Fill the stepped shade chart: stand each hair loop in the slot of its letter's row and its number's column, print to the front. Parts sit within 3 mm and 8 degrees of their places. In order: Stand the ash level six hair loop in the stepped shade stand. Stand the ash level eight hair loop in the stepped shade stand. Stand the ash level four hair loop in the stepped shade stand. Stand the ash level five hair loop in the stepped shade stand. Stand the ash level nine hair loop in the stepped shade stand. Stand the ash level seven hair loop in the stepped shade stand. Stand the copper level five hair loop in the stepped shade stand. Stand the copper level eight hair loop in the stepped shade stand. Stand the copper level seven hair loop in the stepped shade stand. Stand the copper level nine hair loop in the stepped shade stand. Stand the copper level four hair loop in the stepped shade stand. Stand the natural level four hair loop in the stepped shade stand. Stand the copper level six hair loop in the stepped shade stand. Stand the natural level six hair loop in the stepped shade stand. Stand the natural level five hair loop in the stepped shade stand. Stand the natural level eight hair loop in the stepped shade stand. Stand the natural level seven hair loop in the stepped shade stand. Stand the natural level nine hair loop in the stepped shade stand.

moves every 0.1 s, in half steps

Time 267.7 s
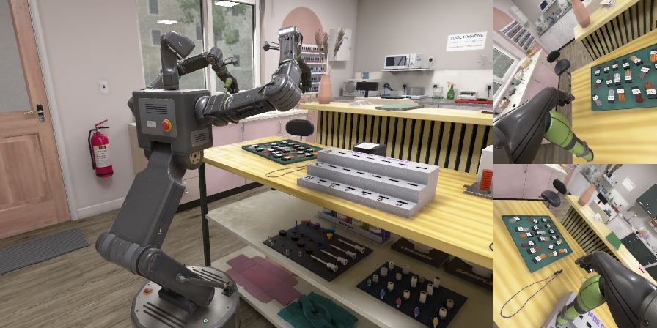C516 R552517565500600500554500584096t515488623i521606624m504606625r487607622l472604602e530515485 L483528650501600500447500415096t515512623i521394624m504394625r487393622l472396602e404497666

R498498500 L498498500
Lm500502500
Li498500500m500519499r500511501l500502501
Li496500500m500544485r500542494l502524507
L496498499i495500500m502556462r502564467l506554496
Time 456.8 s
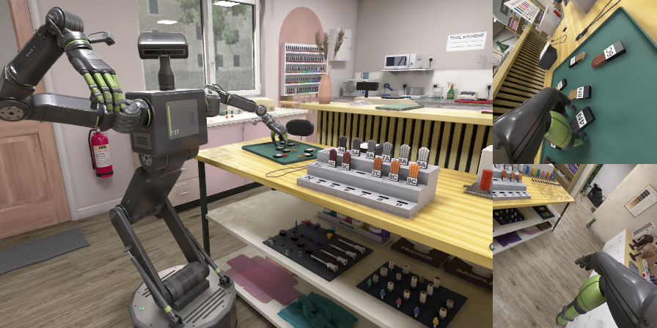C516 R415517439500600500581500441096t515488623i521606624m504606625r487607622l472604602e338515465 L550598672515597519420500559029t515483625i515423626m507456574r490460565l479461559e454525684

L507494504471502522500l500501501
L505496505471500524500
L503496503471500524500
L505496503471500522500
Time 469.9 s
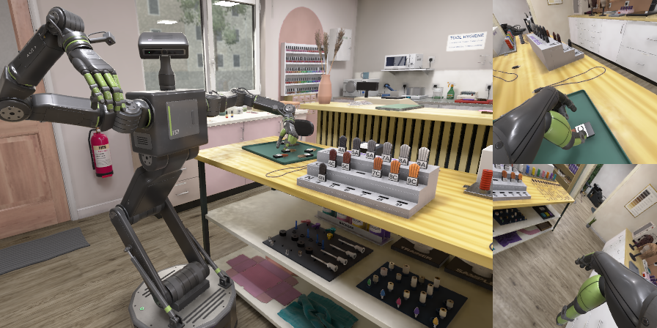C516 R416517439500600500581500441096t515488623i521606624m504606625r487607622l472604602e338516465 L546592630454586477455499589027t515482625i515424626m506457574r490460566l478461560e490531678

L491524523
L498512507500500502500
hold
hold
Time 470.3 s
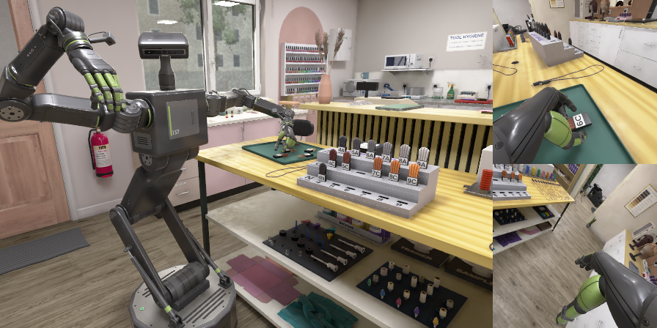C516 R416517439500600500581500441096t515488623i521606624m504606625r487607622l472604602e338516465 L545595633452584475454500589027t515482625i515424626m506457574r490460566l478461560e491531678

L500498498500500500500
hold
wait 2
L501500498
L502500493
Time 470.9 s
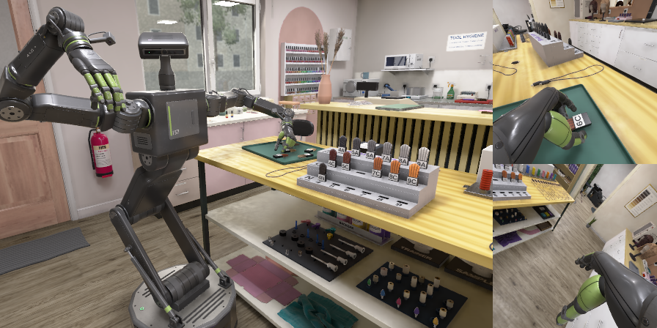C516 R416517439500600500581500441096t515488623i521606624m504606625r487607622l472604602e338516465 L544595633452584475454500589027t515482625i515424626m506457574r490460566l478461560e490531678

hold
hold
hold
L502506493
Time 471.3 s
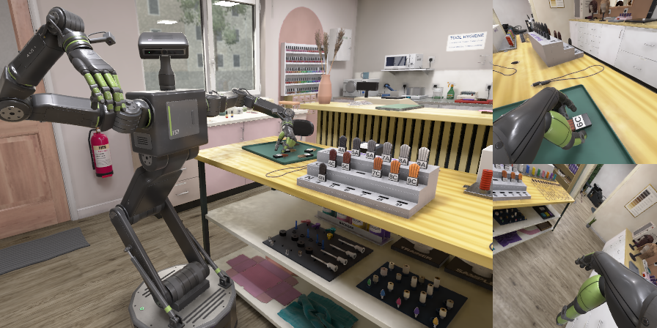C516 R416517439500600500581500441096t515488623i521606624m504606625r487607622l472604602e338516465 L545595632452584475454500589027t515482625i515424626m506457574r490460566l478461560e491531678

L506514490500498502500
L504520493
L503522497
L501516498
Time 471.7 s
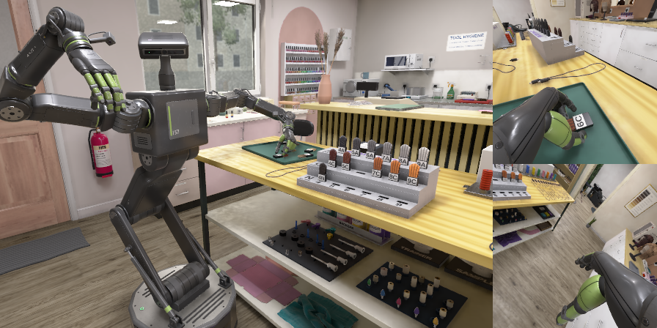C516 R416517439500600500581500441096t515488623i521606624m504606625r487607622l472604602e338516465 L545599631451584475454500589027t515482625i515424626m506457574r490460566l478461560e493532677

L501510498t500494500i500507500
L500506498i500511500
Lt500494500i500506500
Lt500494500i500506500
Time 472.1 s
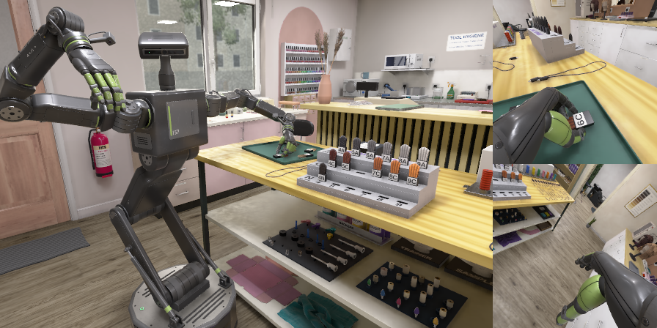C516 R416517439500600500581500441096t515488623i521606624m504606625r487607622l472604602e338516465 L545601631451584475454500589019t515478625i515431626m506457574r490460566l478461560e494532677

hold
Lt499499499i500503499
Lt500495498i501507498m500500499r500500499l501500499
Lt501490497i502511497m500500497r500500497l501500497
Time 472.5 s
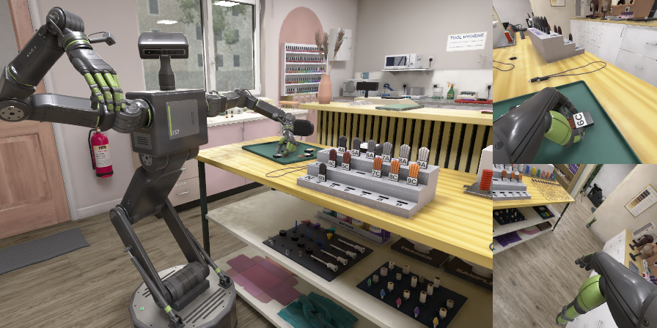C516 R416517439500600500581500441096t515488623i521606624m504606625r487607622l472604602e338516465 L545601631451584475454500589016t515476624i515433625m506457574r490460566l478461559e494532677

Lt501488497i501511497
L501496498t501494499i501506499m500500497r500500497
L504482493502502500500t500495499i500505499m500500497r500500497l501500497
L508464483505502497500m500500497
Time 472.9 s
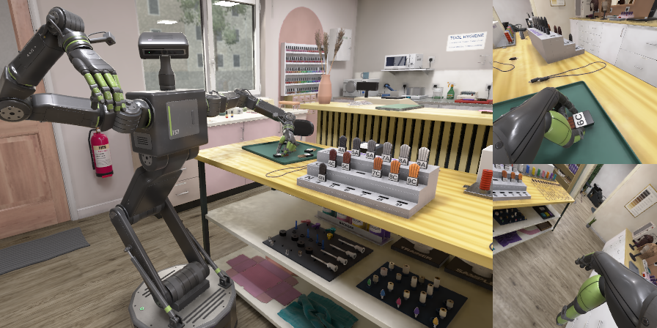C516 R416517439500600500581500441096t515488623i521606624m504606625r487607622l472604602e338516465 L546600631451584475454500589016t515475624i515433626m506456570r490460562l479461556e493532677

L516452459511504493500m500500497r500499498l500499498
L526450433518506489500
L529452414523506486500r499499499
L528456402525504483500l500499500
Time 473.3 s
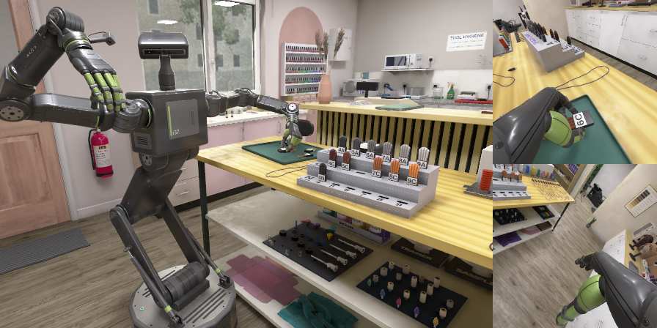C516 R416517439500600500581500441096t515488623i521606624m504606625r487607622l472604602e338516465 L551590618457590488457492590016t515476624i515433626m507456567r490459560l479460554e497531676

L525458396527504483500
L522460395528502480500
L521460396527498478500
L519458396527496478500
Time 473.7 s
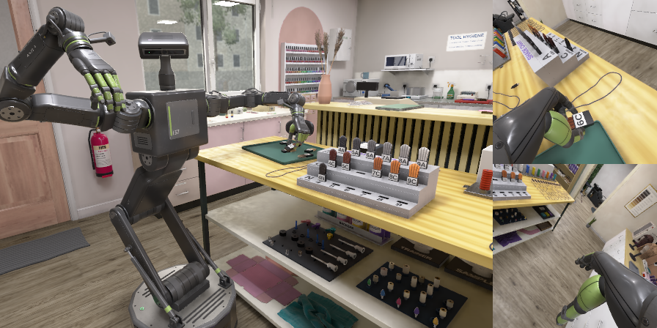C516 R416517439500600500581500441096t515488623i521606624m504606625r487607622l472604602e338516465 L557581596471595508456480588016t515476624i515433626m507456567r490459560l478459554e509533667

L519460396529496478500
Re500500500 L519460396529494476500e580498409
L517462397526494475500e573488400
L517462398526494473500
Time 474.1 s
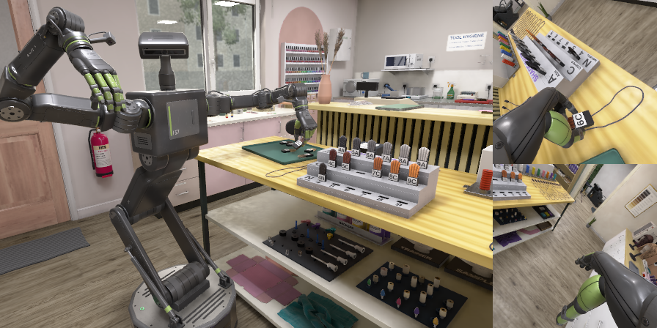C516 R416517438500600500581500441096t515488623i521606624m504606625r487607622l472604602e338516465 L561573577485596525450471581016t515476624i515433626m507456567r490459560l478459554e527533648

L517464398525492471500
L517466398523492469500
L519470398521494470500t501493499i501507498m500499499r500499499l500500499
L522472399521494470500t501492499i501509498m500499498r500499498
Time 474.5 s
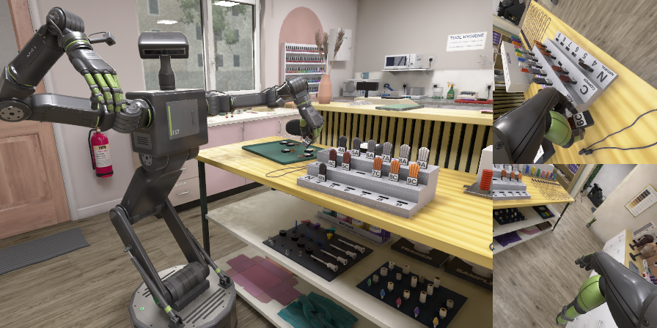C516 R416517438500600500581500441096t515488623i521606624m504606625r487607622l472604602e338516465 L566566554503590542438468572016t515475624i515433626m507456567r490459560l478459554e538529621

L525478398519496468500t501491499m500500497l500499498e510468369
L529482397516496467500t501489498i502510498m500500497r500499498
L532490399516498465500t501488497i502511497r500499498l500499498
L537502402513500464500
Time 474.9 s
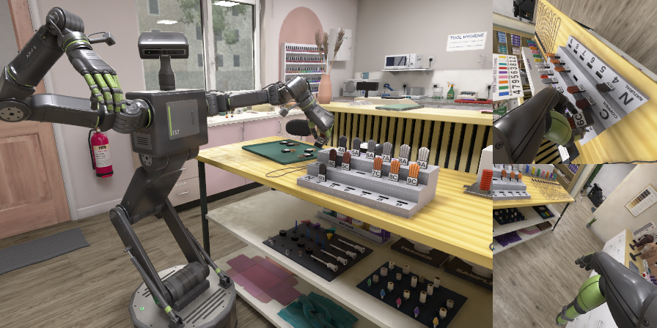C516 R416518438500600500581500441096t515488623i521606624m504606625r487607622l472604602e338516465 L573561532521580556429474565016t515475624i515434626m507456564r490458557l478458552e538523593

L544516406511502464500m500499499
L552528412510506466500
L560538420506510467500
L565544432504512468500e464530423
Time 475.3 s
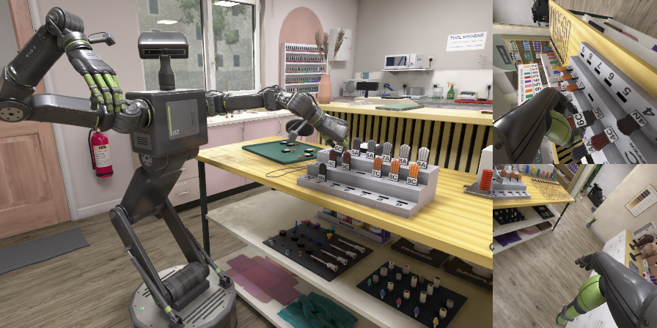C516 R416518438500600500581500441096t515488623i521606624m504606625r487607622l472604602e338516465 L586565509544565562425489565016t515475624i515434625m507455563r490457556l478458551e531527570

L571544461503514470500
L572538492502516475500
L557540512500512484500
L538538519500508492500
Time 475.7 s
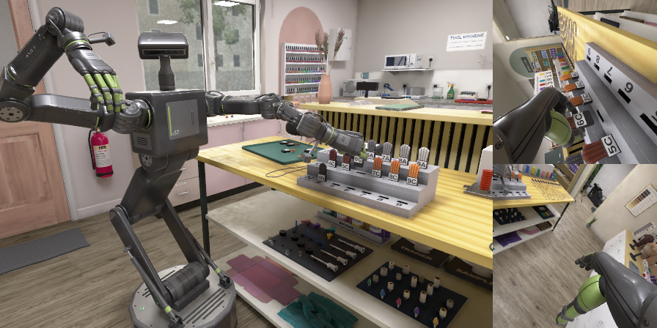C516 R416518438500600500581500441096t515488623i521606624m504606625r487607622l472604602e338516465 L599572503559555559429500571016t515475624i515434625m507455563r490457556l478458551e528534564

L519524516t501491498i501510497
Lt501495499i501506498
Lt501496499i501505499m500501502r500500501l501501501
Lt500495499r500501502l501501502
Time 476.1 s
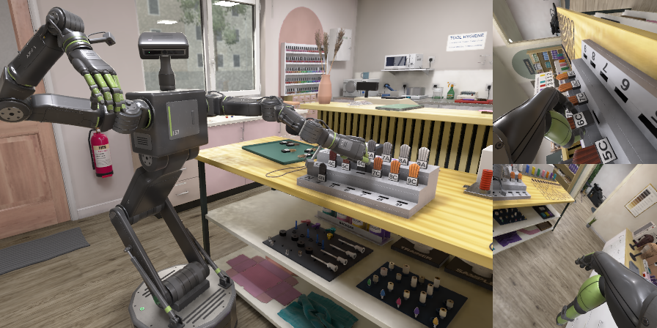C516 R416517438500600500581500441096t515488623i521606624m504606625r487607622l472604602e338516465 L602577505562553558431502573017t516476624i515434625m507455563r490457556l478458551e529535565

Li500505499m500501503
Lr500501502
L501500506
L500498508
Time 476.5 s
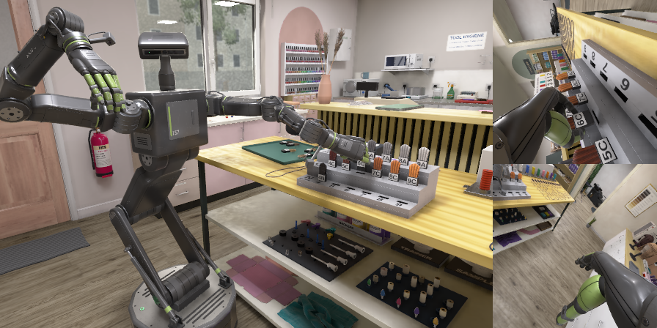C516 R416517438500600500581500441096t515488623i521606624m504606625r487607622l472604602e338516465 L603577505562553558431501573016t516476624i515433625m507456566r490458559l478459553e529535566

hold
hold
L499498504
hold
hold
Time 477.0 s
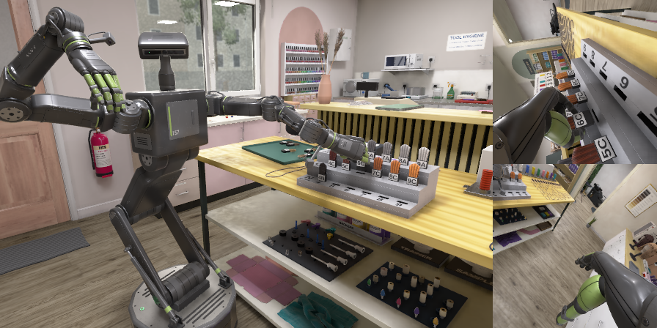C516 R416518438500600500581500441096t515488623i521606624m504606625r487607622l472604602e338516465 L603577506562553558431501573016t516476624i515433625m507456566r490459559l478459553e530535567

L499502502500502500500
L499508502502504500500
L499510504504504501500
L499510502502504501500
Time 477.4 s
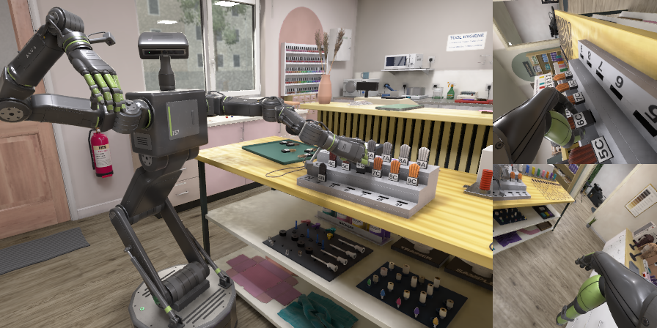C516 R416517438500600500581500441096t515488623i521606624m504606625r487607622l472604602e338516465 L603579506563553557433500574016t516476624i515433625m507456566r490459559l478459553e530536567

L499508502
L499508502
L499510502
L499510502
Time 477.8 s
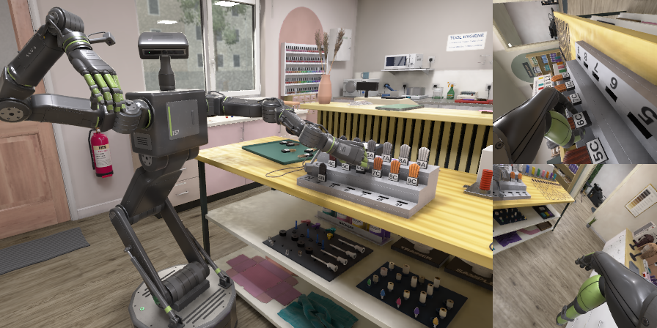C516 R416518438500600500581500441096t515488623i521606624m504606625r487607622l472604602e338516465 L602581506563553557434500575016t516476624i515433625m507456566r490459559l478459553e530537567

L499510502
L499508502
hold
L501498504
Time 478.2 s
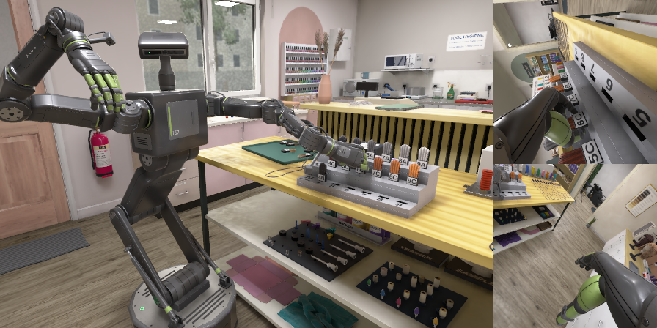C516 R416518438500600500581500441096t515488623i521606624m504606625r487607622l472604602e338516465 L602583506563553557434500575016t516476624i515433625m507456566r490459559l478459553e530538567

hold
hold
Lt500496499i501504499m500500501l500500501
Lt500499500i500501500l500500501
Lt500501500i500499500m500500499l500500499
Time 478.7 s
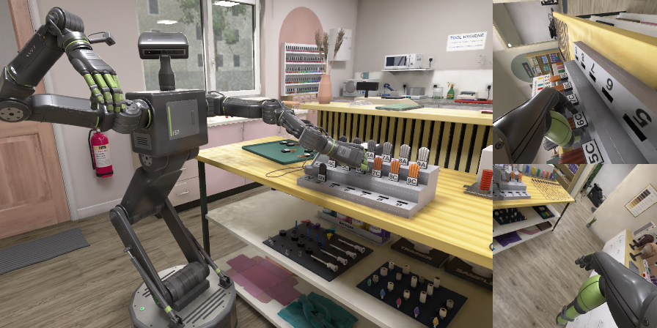C516 R416517438500600500581500441096t515488623i521606624m504606625r487607622l472604602e338516465 L602583506563553557434500575017t516476624i515433625m507456566r490458559l478459554e530538567

Lt500503500i500497500m500500499l500500499
Lt500504500i500496500
hold
L499498502t500501500i500496500m500500504r500500502l500500502
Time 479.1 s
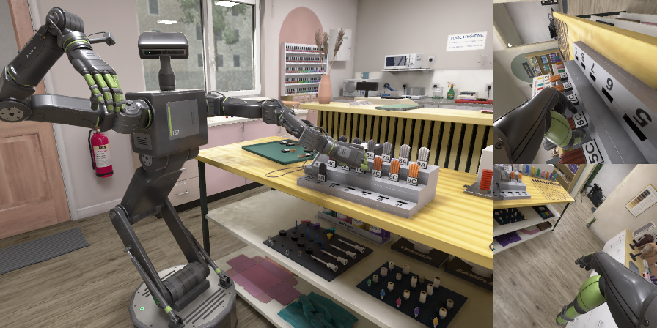C516 R416518438500600500581500441096t515488623i521606624m504606625r487607622l472604602e338516465 L603583506563553557434500575022t515480624i515429625m507456566r490459559l478459553e530538567

Lm500500506
L497496503m500500506l501502503
L485486500500498500500m500500505r500500502l501502503
L471472501r500500502l501501504
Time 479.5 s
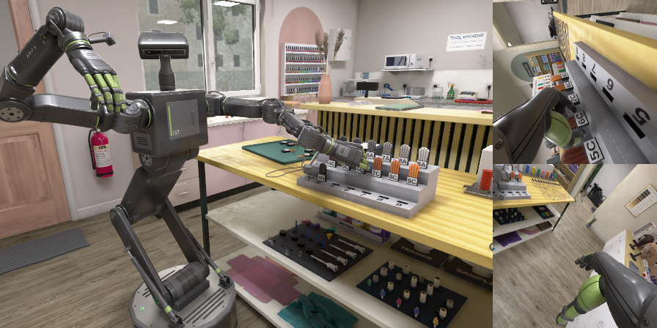C516 R416518438500600500581500441096t515488623i521606624m504606625r487607622l472604602e338516465 L600581506563553557433500574023t515479624i515426625m507456573r490459562l479461557e530538567

L457456517499496504500r500500502
L451444542500492508500r500500502e521456542
L450440562501492510500r500500502l500500501e525452558
L450442577501492512500t499503500i500497500e524456570
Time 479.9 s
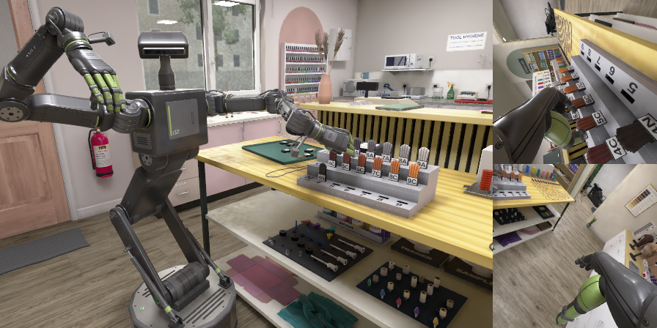C516 R416517438500600500581500441096t515488623i521606624m504606625r487607622l472604602e338516465 L591571513559555559430497572023t515479624i515426625m507456574r490459564l479461559e534529577

L455450590502492516500r500501501e521462583
L459460597501494518500t500503500i500498500r500501501e519470588
L464472602501496518500
L469486605501496518500
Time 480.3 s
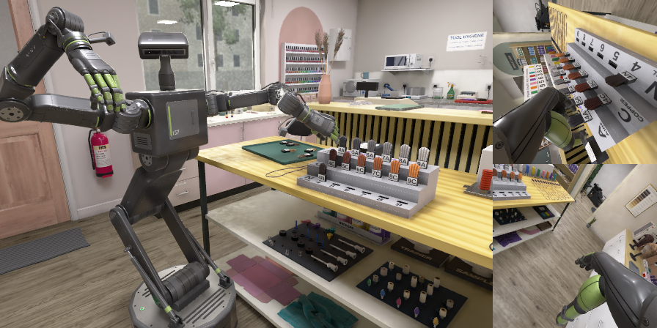C516 R416517438500600500581500441096t515488623i521606624m504606625r487607622l472604602e338516465 L581562533550562561429489569027t515482624i515424625m507456574r490460566l478461559e538523597

L477500609499496521500
L481506610498498523500
L485512611498502523500
L487516611498504523500e479506611
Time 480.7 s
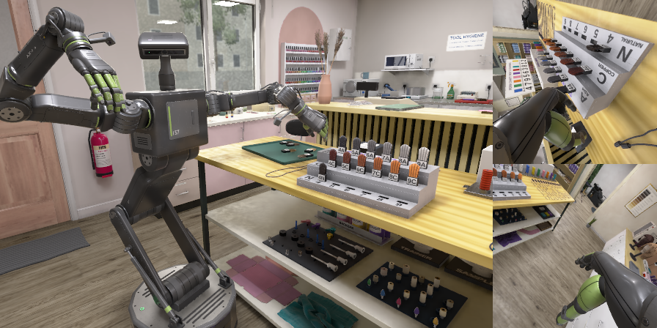C516 R416517438500600500581500441096t515488623i521606624m504606625r487607622l472604602e338516465 L576565559538571560432478570028t515483624i515424625m507456574r490460566l478461559e538524620

L489520610496504524500
L491518610493504522500
L494518611491506523500
L493518609491510523500
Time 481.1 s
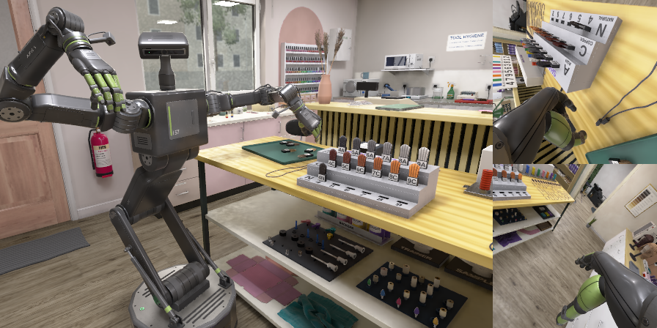C516 R416517438500600500581500441096t515488623i521606624m504606625r487607622l472604602e338516465 L573569583528579554440471574028t515483624i515424625m507456574r490460566l478461559e529528645

L493520609489510521500
L495518609487510520500
L497518608484512519500
L497518608484512517500
